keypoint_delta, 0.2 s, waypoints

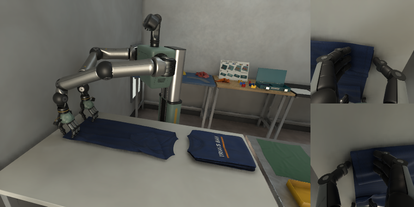R -444 625 1072, 9 100 -1, 98 -9 -19, 55, tips 0 -37 145, 23 35 147, 0 36 147, -23 35 146. L -498 625 875, 7 100 -1, -98 8 20, 54, tips 0 36 145, 23 -35 147, 0 -35 147, -23 -35 146. Base. Camera 645, 3 41 91, 100 -6 0

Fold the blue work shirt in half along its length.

R500502500495500502504500500t500500500i500500500m500500500r500500500 L501503500495500501504499499t500503500i500500500m500499500r500500500 B500500500
